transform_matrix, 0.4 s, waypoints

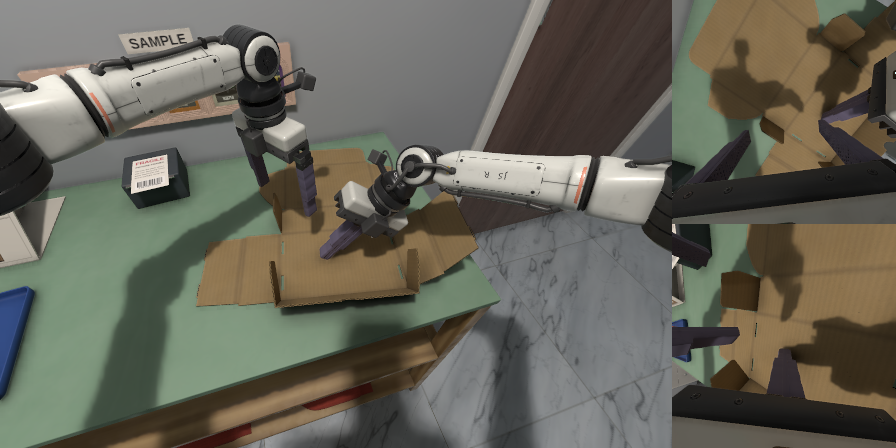R 500 3 776, -3 58 -81, 6 -81 -58, 0. L 583 82 863, 0 -5 -100, -67 -74 4, 125. Base. Head -2 50. Camera 144 -3 1285, 64 -2 -76, -4 -100 0
right matrix: 0.998 0.061 -0.034 0.500 0.069 -0.809 0.583 0.003 0.008 -0.584 -0.812 0.776; gripper: 0.000
left matrix: 0.740 -0.672 0.003 0.583 -0.671 -0.740 -0.051 0.082 0.037 0.036 -0.999 0.863; gripper: 0.125
base: 0.000 0.000 0.000
head: -0.037 0.874

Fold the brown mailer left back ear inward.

right matrix: 0.998 0.059 -0.037 0.499 0.069 -0.820 0.568 0.002 0.003 -0.569 -0.822 0.759
left matrix: 0.520 -0.854 -0.023 0.583 -0.854 -0.519 -0.040 0.092 0.022 0.041 -0.999 0.862
base: 0.000 0.000 -0.001
